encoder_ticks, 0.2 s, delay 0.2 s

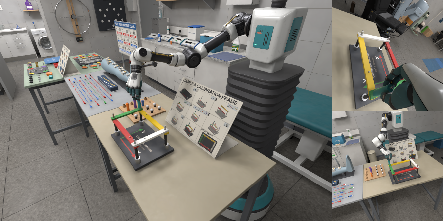R joints 53 20 52 41 -85 -54, 628 -343 1007, -2 -3 -100, 71 70 -3, 9, tips 16 36 124, 22 62 123, 4 58 121, -10 40 66, -21 39 59. Torso joints 449. Base. Camera 1019 501 1466, -48 -71 -52, -81 58 -4
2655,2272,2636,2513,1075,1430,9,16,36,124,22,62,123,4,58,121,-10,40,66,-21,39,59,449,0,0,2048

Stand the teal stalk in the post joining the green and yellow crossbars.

2652,2271,2629,2514,1084,1424,0,16,40,123,22,60,122,4,56,120,-10,40,66,-21,39,59,449,0,0,2048
